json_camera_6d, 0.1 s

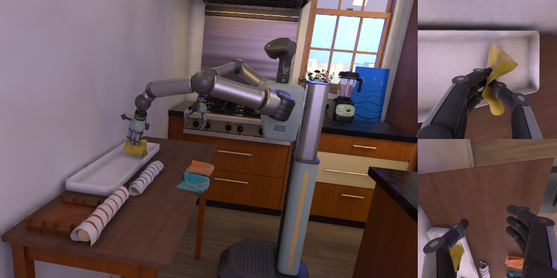R -88 -84 1820, -29 94 20, 95 30 -7, 70, tips 0 -45 145, 23 43 146, 0 43 146, -23 43 147. L -375 13 1531, -28 79 54, 33 -45 83, 0, tips 0 10 146, 23 1 146, 0 -8 149, -23 -1 145. Base. Camera 545, 8 -96 -27
{"right": {"position": [-0.088, -0.084, 1.820], "rotation": [0.130, -0.168, 0.977, 0.950, 0.305, -0.074], "gripper": 0.070, "thumb": [0.000, -0.045, 0.145], "index": [0.023, 0.043, 0.146], "middle": [0.000, 0.043, 0.146], "ring": [-0.023, 0.043, 0.147]}, "left": {"position": [-0.375, 0.013, 1.531], "rotation": [-0.901, -0.412, 0.133, 0.327, -0.447, 0.833], "gripper": 0.000, "thumb": [0.000, 0.010, 0.146], "index": [0.023, 0.001, 0.146], "middle": [0.000, -0.008, 0.149], "ring": [-0.023, -0.001, 0.145]}, "base": [0.000, 0.000, 0.000]}

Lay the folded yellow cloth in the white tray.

{"right": {"position": [-0.088, -0.084, 1.820], "rotation": [0.130, -0.167, 0.977, 0.949, 0.306, -0.074], "gripper": 0.070, "thumb": [0.000, -0.044, 0.145], "index": [0.023, 0.043, 0.146], "middle": [0.000, 0.043, 0.146], "ring": [-0.023, 0.043, 0.147]}, "left": {"position": [-0.378, 0.027, 1.518], "rotation": [-0.902, -0.414, 0.121, 0.329, -0.481, 0.812], "gripper": 0.000, "thumb": [0.000, 0.000, 0.141], "index": [0.023, 0.004, 0.145], "middle": [0.000, 0.002, 0.144], "ring": [-0.023, 0.000, 0.145]}, "base": [0.000, 0.000, 0.000]}
